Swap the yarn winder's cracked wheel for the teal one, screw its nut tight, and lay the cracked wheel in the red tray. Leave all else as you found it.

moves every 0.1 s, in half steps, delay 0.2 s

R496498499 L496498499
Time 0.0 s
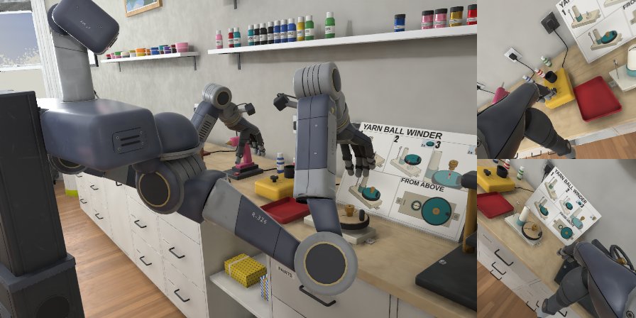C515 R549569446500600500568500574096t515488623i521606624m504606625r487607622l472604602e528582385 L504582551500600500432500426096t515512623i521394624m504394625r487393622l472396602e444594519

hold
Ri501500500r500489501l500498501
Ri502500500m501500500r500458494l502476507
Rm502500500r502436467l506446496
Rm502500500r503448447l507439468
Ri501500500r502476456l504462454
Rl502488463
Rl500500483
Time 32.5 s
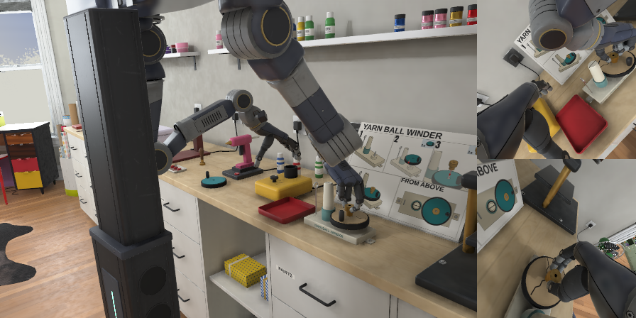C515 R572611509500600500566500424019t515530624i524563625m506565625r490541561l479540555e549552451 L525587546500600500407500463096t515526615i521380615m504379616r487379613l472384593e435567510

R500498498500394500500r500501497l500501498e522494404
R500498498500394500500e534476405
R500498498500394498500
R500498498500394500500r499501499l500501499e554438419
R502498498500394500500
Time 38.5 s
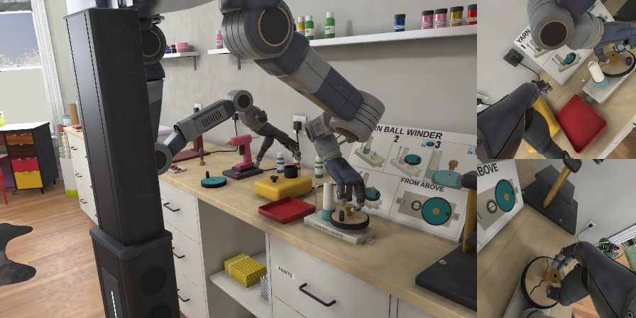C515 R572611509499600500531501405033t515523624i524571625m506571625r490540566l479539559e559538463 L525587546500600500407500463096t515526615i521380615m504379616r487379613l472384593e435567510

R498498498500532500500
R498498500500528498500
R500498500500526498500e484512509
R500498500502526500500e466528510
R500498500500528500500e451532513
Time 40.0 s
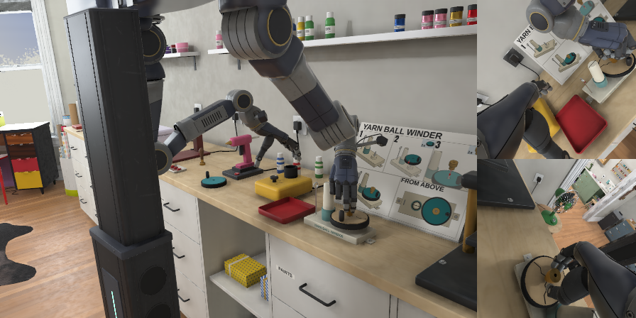C515 R572611509500600500472500404027t515525624i524567625m507567625r490540566l479539559e549545469 L525587546500600500407500463096t515526615i521380615m504379616r487379613l472384593e435567510

R498498498500472500500t500503500i500499500
R498498500500440500500i500498499m500498499
R498498500500410500500t500509498i499495499m500494498r500500498l500500498
R498500498500396498500t501515495i499491497m499490496r500500497
R498500498500394498500t501515495i499490497l501500497e511522433
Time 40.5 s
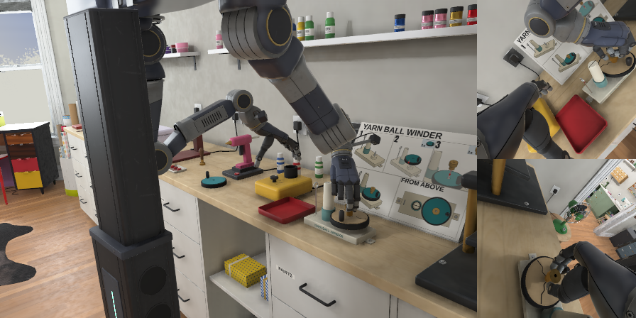C515 R572611509500600500501500400023t516528624i524565626m507566626r490540566l479539559e548547466 L525587546500600500407500463096t515526615i521380615m504379616r487379613l472384593e435567510

R500498500500394500500t501516495i499490497m500491497r500500497
R500498500500394500500r500500497l501501498
R500498500500394500500l500500498e515508409
R500498500500394500500t501517495i498492498r500500497l500500498e524494405
R500498500500394500500e530478404
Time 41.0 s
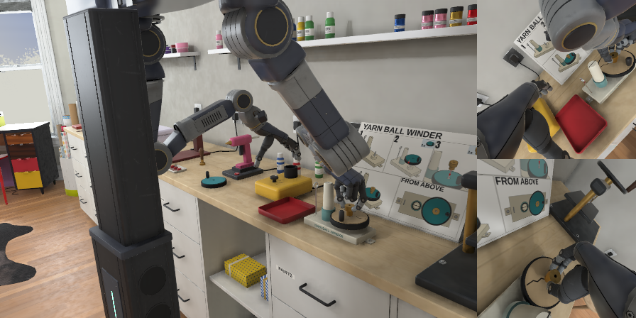C515 R572611509500600500590500457020t515528624i524563625m506563625r490540562l479540555e551554440 L525587546500600500407500463096t515526615i521380615m504379616r487379613l472384593e435567510

R500498502500396500500r500501497l500501498e542460408
R500498500500396500500e554440417
R498498500500394500500e564418431
R498500500500394500500r500501498l500501498e575394457
R498500500500396502500
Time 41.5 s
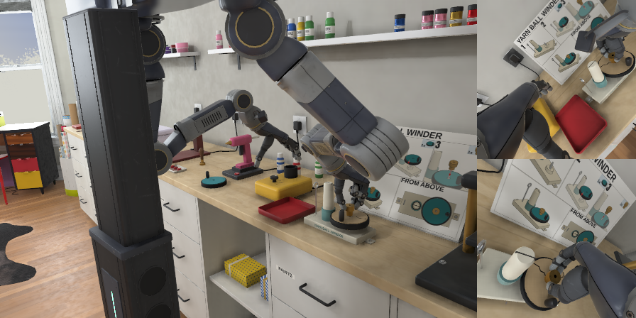C515 R572611509500600500584500554020t515528624i524563625m506563625r490541558l479540553e563540417 L525587546500600500407500463096t515526615i521380615m504379616r487379613l472384593e435567510

R496502499500404502500e586354543
R496502499502412502500r499501499
R500500500500430502500
R504498503500454500500
R501496504500470500500e504452568
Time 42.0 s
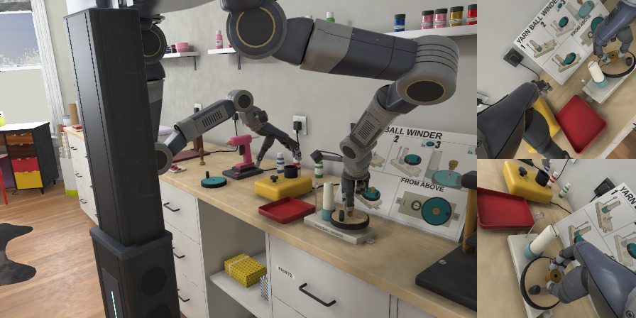C515 R572611509500600500514500599019t515529624i524563625m506564625r490542556l478541551e581510425 L525587546500600500407500463096t515526615i521380615m504379616r487379613l472384593e435567510

R502498502500474500500e499480536
R500498502500474500500
R500500502500472500500t500511497i499493498m500494498r500501499e498496522
R500498502500472500500
R500498502500472500500t500512497i499492498r500501500e499504518
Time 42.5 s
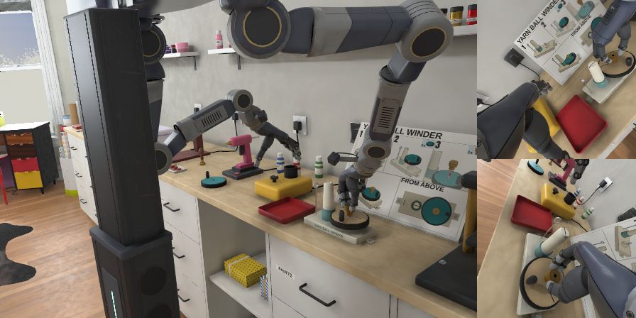C515 R572611509500600500478500597020t516529624i524564626m506563625r490542556l478541551e583496441 L525587546500600500407500463096t515526615i521380615m504379616r487379613l472384593e435567510

R499498504500450498500t500514496m500493497e496510522 Le504500503
R497498504500418498500e493526527
R497498504500398500500t500517495i498491497e489552537
R500498502500394500500e484566544
R500498502500394500500e474570552
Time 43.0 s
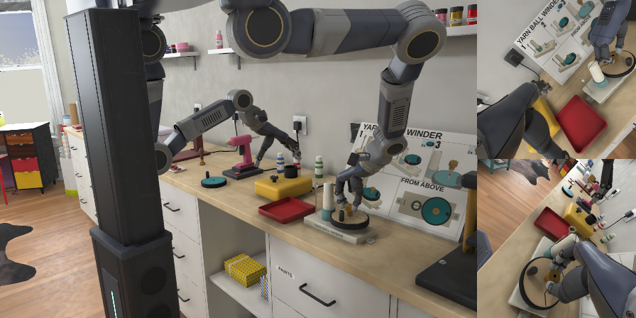C515 R572611509500600500430500572020t516528624i524563626m507563625r490543556l478541551e581502447 L525587546500600500407500463096t515526615i521380615m504379616r487379613l472384593e435567510

R500500502500394498500t499517495e464562571
R498500502500394498500
R498500502500394500500e450530592
R498500502500426500500
R498500502500470500500
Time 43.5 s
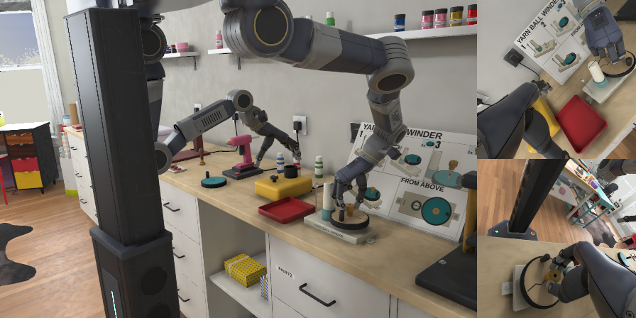C515 R572611509500600500401500489019t516529624i524564626m507564625r490543556l478541551e574513461 L525587546500600500407500463096t515526615i521380615m504379616r487379613l472384593e435567510

hold
hold
R498500500500504500500t500514496i498491497
R498500502500508500500t500506498i499496499m500497499
R498500502500520500500t500499500i500501500m500501500
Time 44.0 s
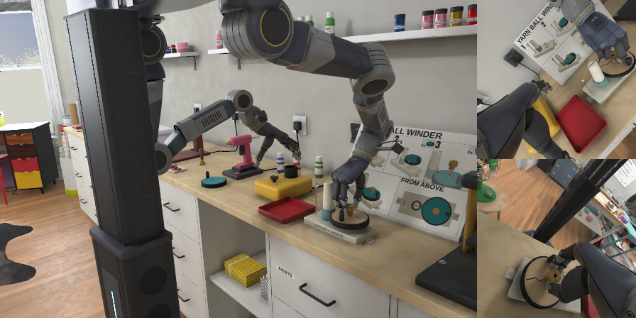C515 R572611509500600500410500457019t516529624i524564626m507564625r490543556l478541551e570515469 L525587546500600500407500463096t515526615i521380615m504379616r487379613l472384593e435567510

R498500500502536498500t500498500i500502500m500502500
R498500500502566498500t500497500i500503500m500503500
R498498498500592500500t501496500i500504500m500504500
R498496498500604500500t500495500i500506500m500505500r500499502l500499502
R496496497502606500500t500497500i499504500r500500504l501498505
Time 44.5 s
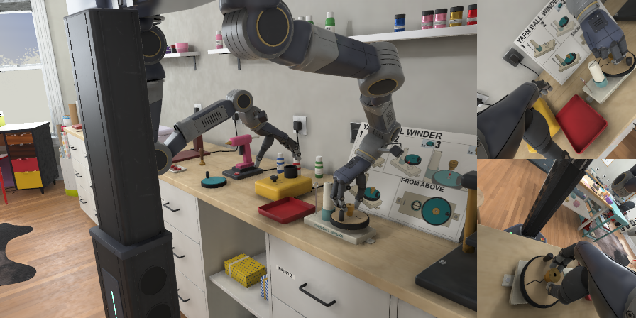C515 R572611510501600500400501496025t515526624i524567626m507567625r490543556l478541551e576514456 L525587546500600500407500463096t515526615i521380615m504379616r487379613l472384593e435567510

R496498497502606500500r500499504l500499504
R496498499502606500500r500498506
R496498501502606500500r500498505l500500502
R498498502500602500500r500499504
R496498499500584500500r500500502
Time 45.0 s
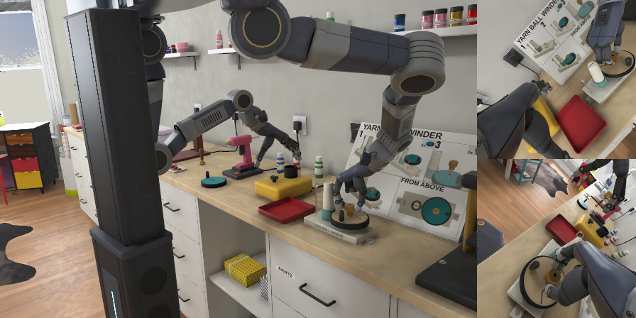C515 R572611509500600499444501583034t515523624i524571626m507571625r490541562l478540555e581509431 L525587546500600500407500463096t515526615i521380615m504379616r487379613l472384593e435567510

R496498499502562498500r500500502l500500502
R496498501502552498500
R498498502500554500500e500474545
R500498502500572500500l501500501e497502528
R500500500500594498500e495542503
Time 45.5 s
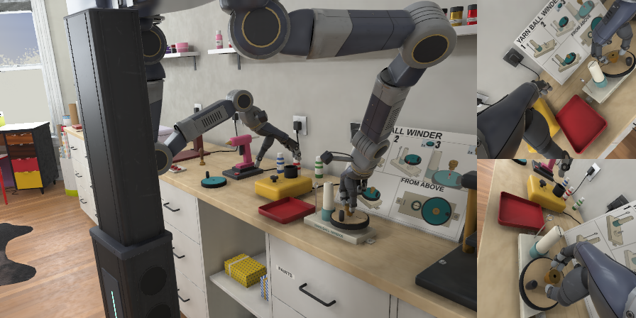C515 R572611510499600501510499600034t515523624i523571626m507571625r490540566l478540558e583497440 L525587546500600500407500463096t515526615i521380615m504379616r487379613l472384593e435567510

R496500497498604498500e489590473
R495500495498604500500l500499501e476620467
R498500498498606502500
R500500500500606500500
R500500502500606498500e459576555
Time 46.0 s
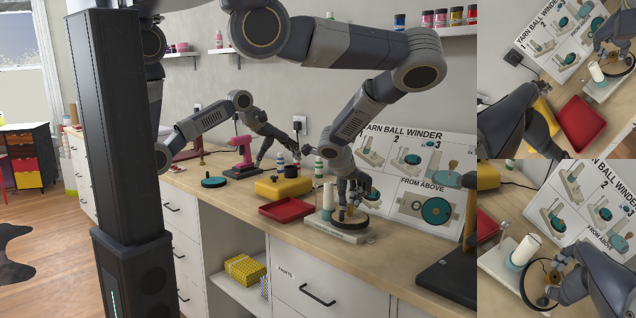C515 R572611509499600500585500553034t515522624i523571626m507571625r490540566l479539559e578519437 L525587546500600500407500463096t515526615i521380615m504379616r487379613l472384593e435567510

R498500502498608498500
R498498502498606500500e453554566
R498500500500606500500
R498500500500606498500e458528563
R498500498500606500500
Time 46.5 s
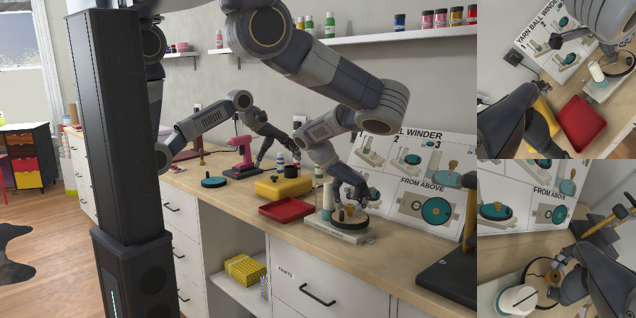C515 R572611509499600500594501465034t515522624i523571626m507571625r490540566l478539560e569534449 L525587546500600500407500463096t515526615i521380615m504379616r487379613l472384593e435567510

R500498498500606500500
R498500498500602500500e475500548
R496500499500574500500
R498498500500544500500
R500498498500530498500
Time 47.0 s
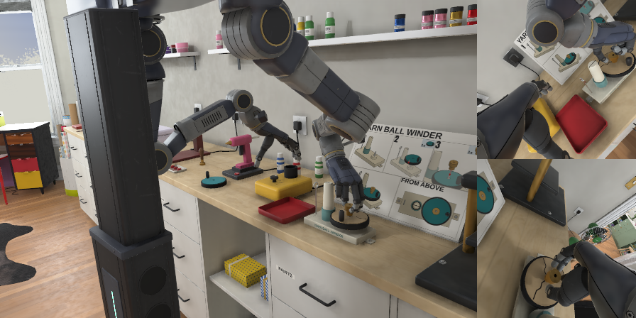C515 R572611509500600500513500401034t515522624i523571626m507571625r490540566l478539560e558538465 L525587546500600500407500463096t515526615i521380615m504379616r487379613l472384593e435567510

R500498498500528498500
R500498500500528500500e482512511
R500498500502528500500e461530511
R498498498500528500500e451534513
R497500495500520500500e463522513
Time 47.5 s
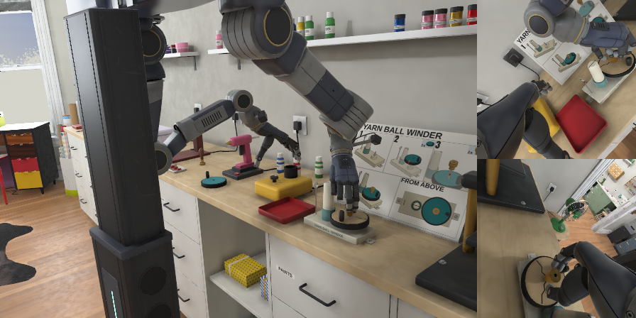C515 R572611510500600500482500402034t515522624i523571626m507571625r490540566l478539560e553541467 L525587546500600500407500463096t515526615i521380615m504379616r487379613l472384593e435567510

hold
R498498500500502498500
hold
Ri500498500m500499500
R498500498500498500500t500508501i500494500m500495500
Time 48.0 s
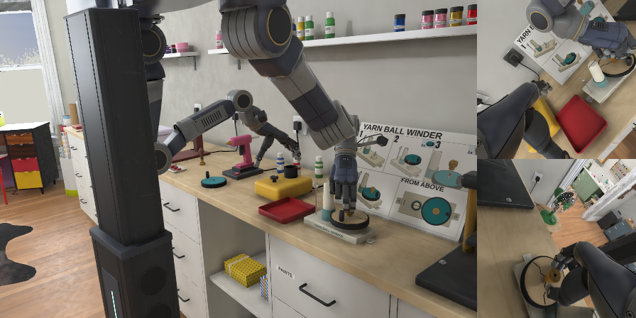C515 R572611509500600500470500405034t515522624i523571626m507571625r490540566l478539560e548544469 L525587546500600500407500463096t515526615i521380615m504379616r487379613l472384593e435567510

R498500498500496500500t500509501i500494500
R498498498500494500500t500504500i500494500m500495500
R498498498500492500500t500504500i500498500m500495500
R498498498500486500500t500506498i500495499m500497499r500500499l501501499
R498498500500478500500t501514496i499493498m499495498r500500497l501501498
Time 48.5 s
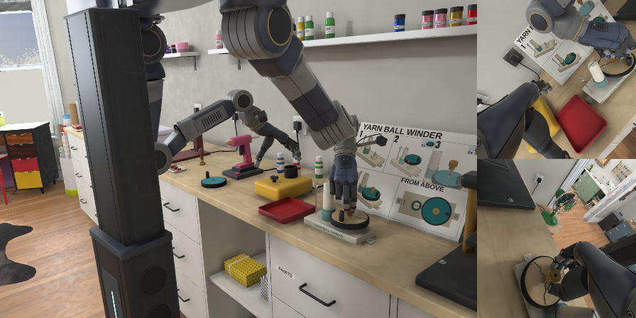C515 R572611509500600500474500404023t515528625i524566626m507566626r490540566l478539560e548545469 L525587546500600500407500463096t515526615i521380615m504379616r487379613l472384593e435567510

R498498500500454500500t501515495i499492497m499495497l501500497
R500498498500424500500t500511497i499494498r500500497l501500497
R498498498500404498500r500500497
R498498498500398498500t500512497r500500497l500500498e508526438
R500498498500398500500t500514496i499493498m501494498r500500497l500500498
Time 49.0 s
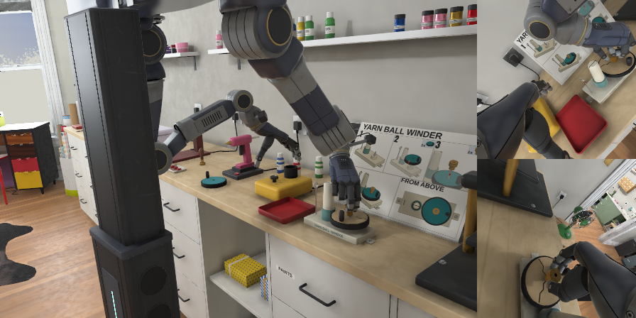C515 R572611509500600500520500402020t516530624i524564625m505565625r490540563l479539556e547549461 L525587546500600500407500463096t515526615i521380615m504379616r487379613l472384593e435567510

R500498498500400500500t500515495m501493497r500500497l500500498e512516423
R500498498500400500500t501516495l500501498
R500498498500398500500r500501497l500501498e515504409
R500498498500398500500l500501498
R502498500500398500500e530476408
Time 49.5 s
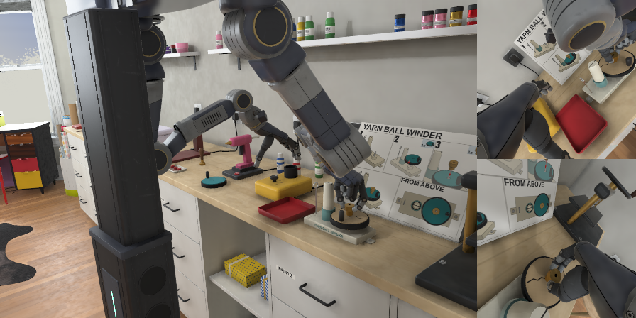C515 R572611509500600500593500462019t515530624i524563625m506565625r490540559l479540553e551554439 L525587546500600500407500463096t515526615i521380615m504379616r487379613l472384593e435567510

R502498500500398500500e547454413
R502498500502400500500r500501499l500501499
R502498500502400500500e564418439
R500498500500398500500
R500500500500400500500r499502499e584376499
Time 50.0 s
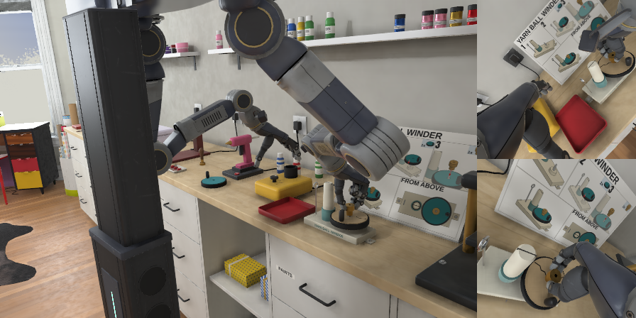C515 R572611509500600500588500548019t516530624i524563625m506565624r490541557l478541551e559545419 L525587546500600500407500463096t515526615i521380615m504379616r487379613l472384593e435567510

R498500500502404502500
R500498500502420502500
R504496503500446500500
R503496505500464500500
R503496505502470500500
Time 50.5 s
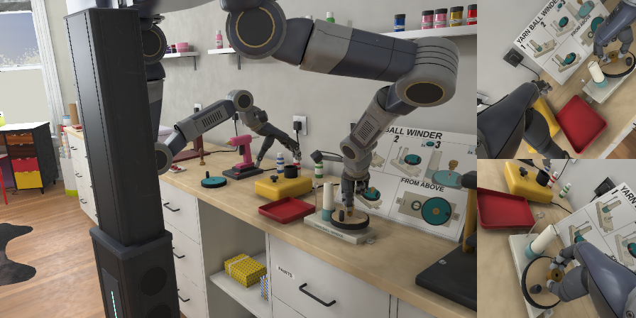C515 R571611509500600500516500599018t516531624i524563625m507566625r490543556l478542551e580511423 L525587546500600500407500463096t515526615i521380615m504379616r487379613l472384593e435567510

R503496507502472500500e503458562
R503496507500472500500t498514495e499478538
R501496504500468500500 Le502498500
R501496506502444500500e497496528
R500496508502416500500e495514528
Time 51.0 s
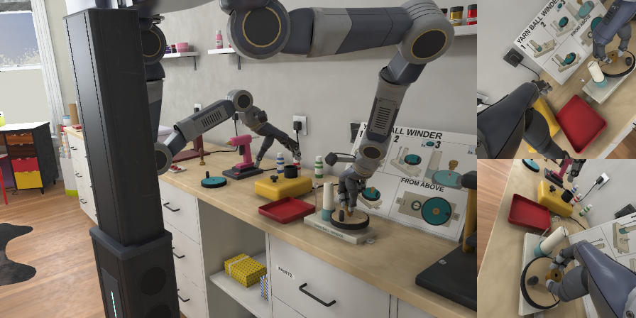C515 R572611509500600500481500598019t517531624i524564625m507566625r490543556l478542551e583496441 L525587546500600500407500463096t515526615i521380615m504379616r487379613l472384593e435566510

R499496508500402498500e492540529
R499496506500400498500e489558528
R499496506500398500500e480570539
R499496506498398500500e471566558
R499498506498400498500
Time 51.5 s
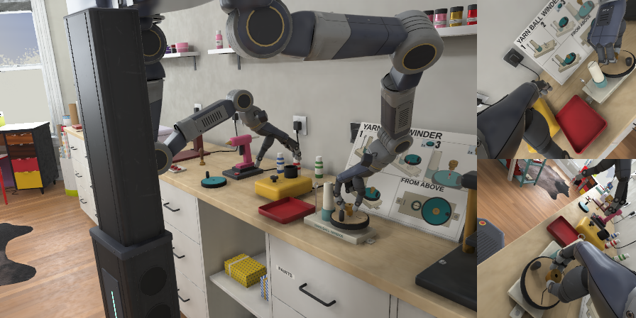C515 R572611509500600501414500552019t516530624i524563625m507565624r490543556l478542551e580507448 L525587546500600500407500463096t515526615i521380615m504379616r487379613l472384593e435567510

R497498504500402500500
R495496505500420500500
R495494505500448500500
R495492503500468500500
R496492501500478500500
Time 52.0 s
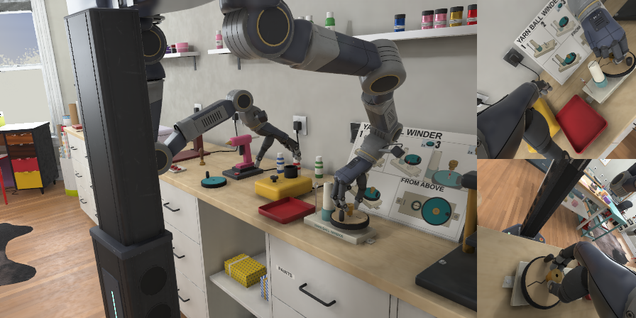C515 R572611509500600500405500470019t515531624i524563625m507566625r490543556l478542551e572514467 L525587546500600500407500463096t515526615i521380615m504379616r487379613l472384593e435567510

R498494502500488498500t500513497i499495499
R498498502500496498500t500512497i499496499
Rt500510498i499497499m500494498
R496498501
hold
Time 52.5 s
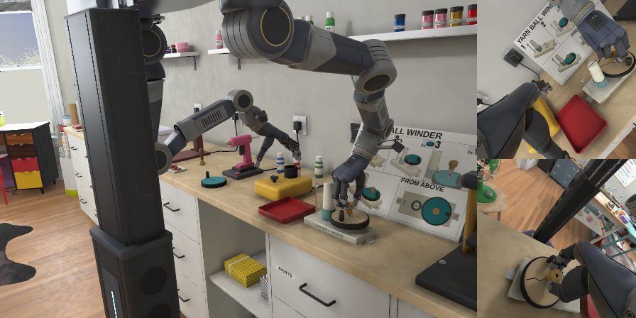C515 R572610509500600500410500456019t514531624i524563625m507566625r490543556l478542551e570513470 L525587546500600500407500463096t515526615i521380615m504379616r487379613l472384593e435567510

R496494499t501510497
R496488499e504502491
R498480498e508500489
R498478498500502500500e508496487
R498484498500538500500
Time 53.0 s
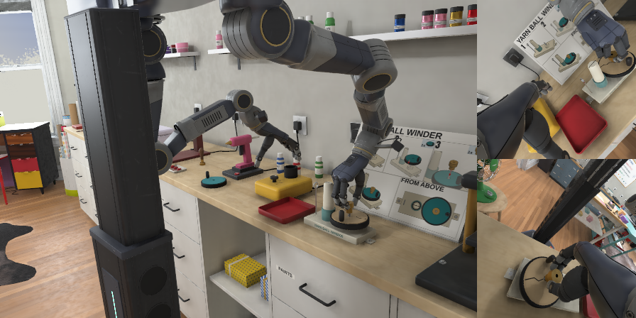C515 R572608509500600500410500457019t515531624i524563625m507566625r490543556l478542551e571513468 L525587546500600500407500463096t515526615i521380615m504379616r487379613l472384593e435567510

R496492497500578500500t501511497i499496499
R501486496502568500500t501513497i499495499m499493498
R503476494502534500500t501514496m499492497
R515464485500516500500t501515495i499494498m499491497 L508500491500502500500
R532456471500516500500 L519500483500504500500
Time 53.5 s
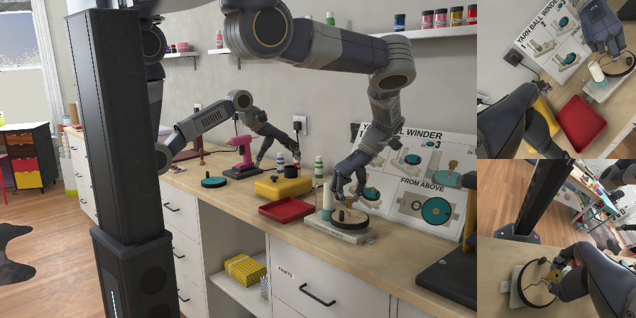C515 R572604509500600500400500497019t515531624i523563625m506566625r490543556l478542551e578510454 L525587546500600500407500463096t515526615i521380615m504379616r487379613l472384593e435567510

R551456455500520500500 L543502465500506500500
R568462442500520502500 L565502447500510500500
R575464435500520502500 L577502435500512500500
R578464433500522500500 L582504432500512498500
R573466436500520500500 L582504432500512498500
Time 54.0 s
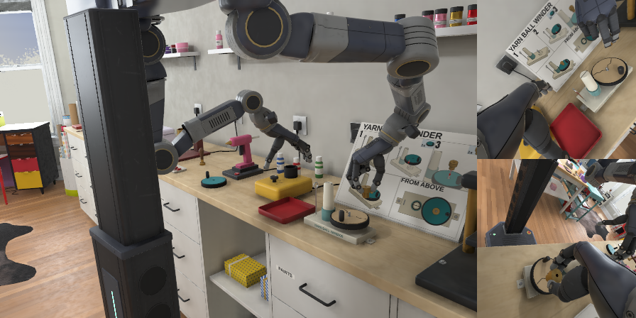C515 R586594498500600500401500515018t515531624i523563625m506566625r490543556l478542551e582503439 L537588537499600500405499469096t515526615i521380615m504379616r487379613l472384593e444567515

R568468442500518500500 L582502434500514498500
R549474454500516500500 L580502434500514498500
R530482471500510500500 L580504434498512498500
R515490485498504498500 L570514444498510500500
L555530455500510498500
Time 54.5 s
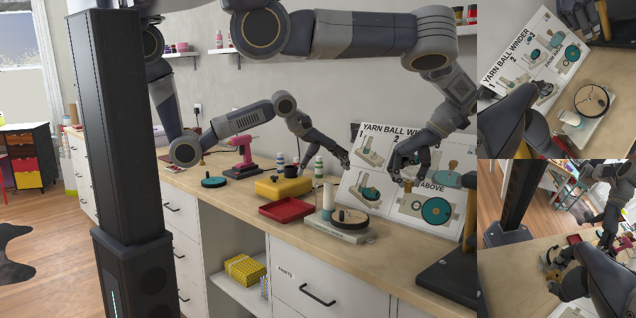C515 R604586483499600500405499532018t515531624i523563625m506566625r490543556l478542551e583501430 L561589518499600501402499481096t515526615i521380615m504379616r487379613l472384593e463562518

L532548471
R494498501500500500500 L510562488498502498500
L498558498
L496540499
L496520499
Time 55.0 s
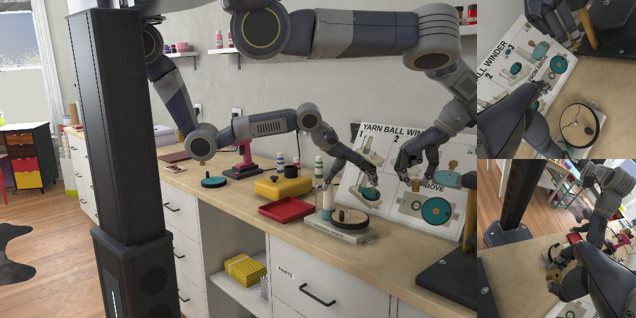C515 R606585481500600500405500533018t515531624i523563625m506566625r490543556l478542551e583501430 L572601509499600500401499487096t515526615i521380615m504379616r487379613l472384593e469560517

hold
hold
L498498502
hold
hold
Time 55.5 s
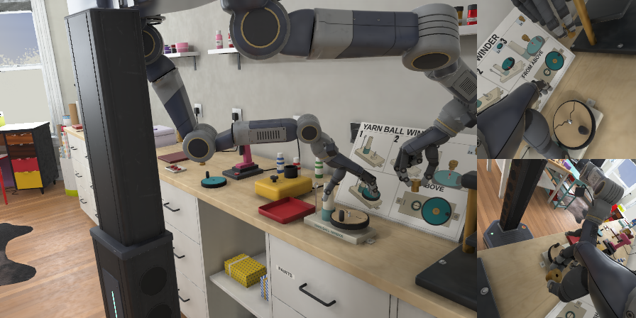C515 R606585481500600500405500533018t515531624i523563625m506566625r490543556l478542551e583501430 L572605509500600500401500487096t515526615i521380615m504379616r487379613l472384593e468560517

L496498501
R494496501 L496498501
Rt500514496m500490496 L496498501
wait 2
L498508498
L499522494
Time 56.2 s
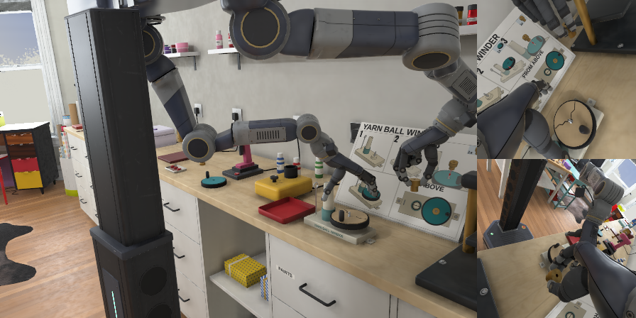C515 R605585482500600500405500533019t515531624i523563625m506566625r490543556l478542551e583500430 L572605509500600500401500487096t515526615i521380615m504379616r487379613l472384593e468560517

L497536493
L497544495
L496544497
L498540500
L498530500
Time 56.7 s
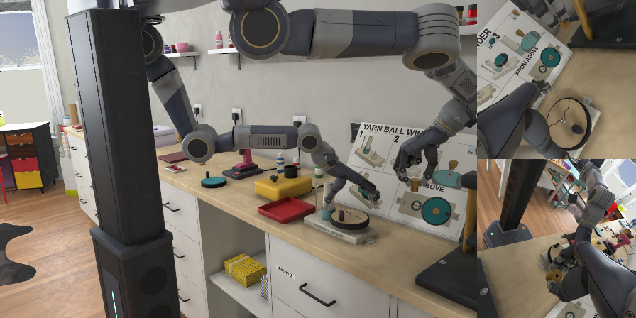C515 R605585481500600500405500533019t515531624i523563625m506566625r490543556l478542551e583500430 L572614508500600500401500487096t515526615i521380615m504379616r487379613l472384593e468560516

L496518499
L496508499
hold
hold
Lt500498502i500503503m500504503r500504503l500504504
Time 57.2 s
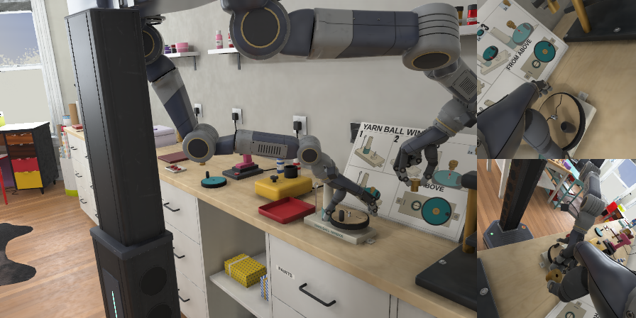C515 R605585482500600500405500533019t515531624i523563625m506566625r490543556l478542551e583500430 L572620508500600500401500487096t515526615i521380615m504379616r487379613l472384593e468560516

Lt500489507i500511508m500512508r500512508l500512509
Lt500488507i500512508m500512508r500512508
Li500516507m500513506r500513506l500509506
Lt500492503i500509503m500506502r500506502
Lt500498501i500503501m500505501r500505501
Lt500490503i500504501m500501500r500504500
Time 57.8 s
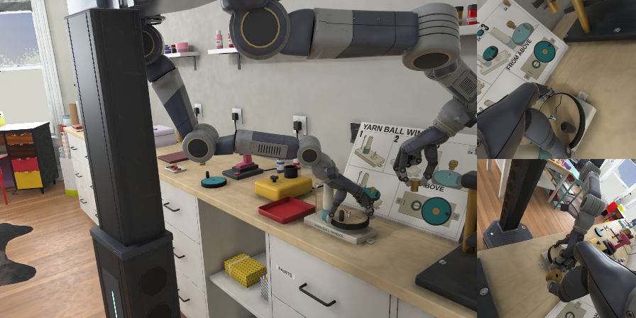C515 R605585482500600500405500533019t515531624i523563625m506566625r490543556l478542551e583500430 L572620508500600500401500487096t515516621i521392623m504393625r488393621l472398604e468560516

Lt501469505i499515504m500507501
Lt502450502i499526505m500513501
Lt502444500i499530505m500517501r500508501
Lt502444500i499535506m501521501r501510502l500502501
Lt502444500l500503502
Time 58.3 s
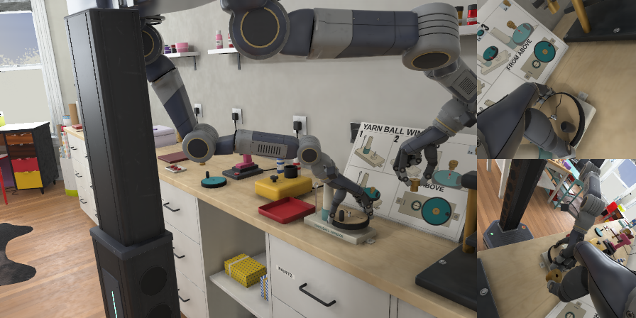C515 R605585481500600500405500533019t515531624i523563625m506566625r490543556l478542551e583500430 L572620508500600500401500487096t515511623i521392623m504393625r487397621l472398604e468560516

L498500502
L496498501t501442500r501507501
L496496501
L496492501
L496486499
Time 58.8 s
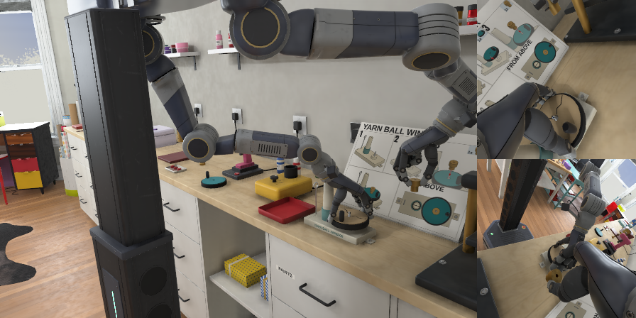C515 R605585482500600500405500533019t515531624i523563625m506566625r490543556l478542551e583501430 L572619508500600500401500487096t516513623i522394624m504395625r487399622l473403606e468560516

L496478499
L496470499
L498462500
L498454500500498500500
L500438498500492500500
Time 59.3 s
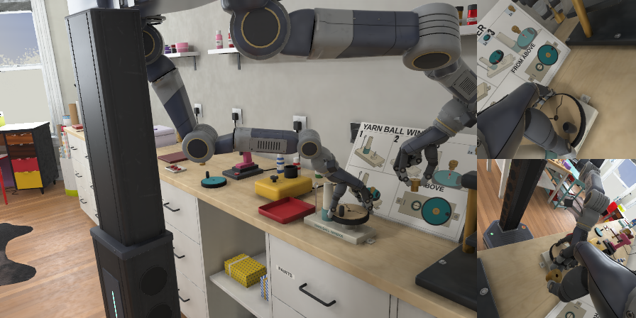C515 R605585482500600500405500533019t515531624i523563625m506566625r490543556l478542551e583500430 L572614508500600500401500487096t516513623i522394624m504395625r487399622l473403606e468560516

L503424494500486500500
L501414494500478500500
L496414499500472500500
L478434522500470500500
L457460547500470500500t499442500i497533505m501518500
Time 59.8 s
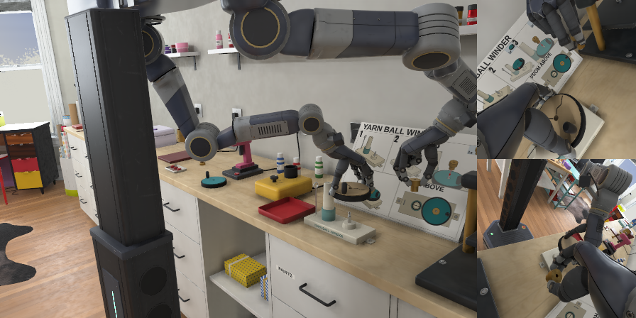C515 R605585482500600500405500533019t515531624i523563625m506566625r490543556l478542551e583500430 L573593507500600500404500470096t516513623i522394624m504395625r487399622l473403606e471559515

L438482568500470502500
L430494578500470502500
L425500584502470500500
L425500584502470500500
L428498582500470500500
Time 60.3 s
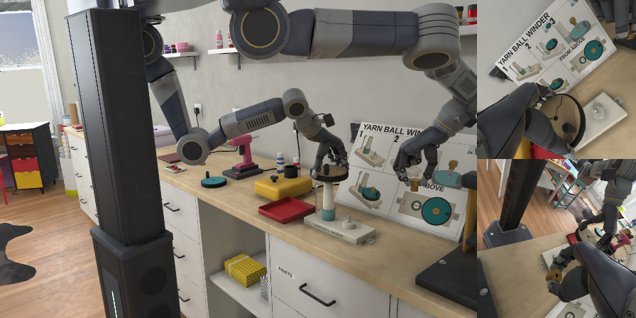C515 R605585482500600500405500533019t515531624i523563625m506566625r490543556l478542551e583500430 L557588525500600500417500444096t514513623i521394624m504395625r487399622l473403606e460563516

L428498580500470500500
L428502580500470502500
L433506575500470502500
L446522561502470500500
L461542544502470500500
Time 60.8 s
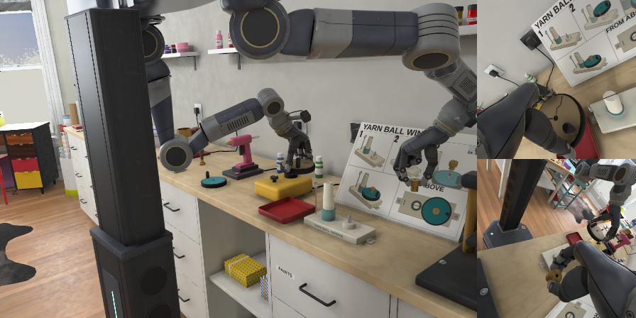C515 R605585481500600500405500533019t515531624i523563625m506566625r490543556l478542551e583501430 L540588546500600499434499425096t514513623i521394624m504395625r487399622l473403606e450566515

L478564522500470500500
L491578506500470500500
L498580500502472500500
L498574498502474500500
L498554498500480500500
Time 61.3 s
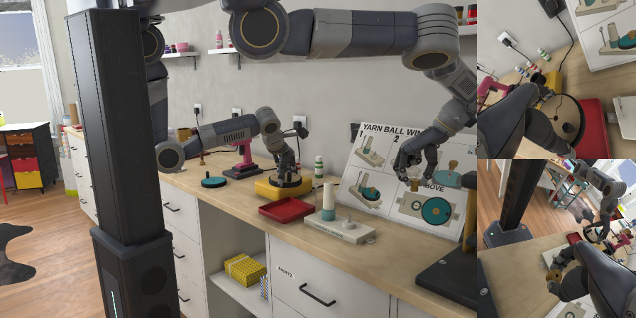C515 R605585481500600500405500533019t515531624i523563625m506566625r490543556l478542551e583501430 L533607554500600500461500408096t514513623i521394624m504395625r487399622l473403606e445567514

L498534500500488500500
L496516499
L496502499500498498500
hold
L496498499500500500500t501443501i497533505r502507501
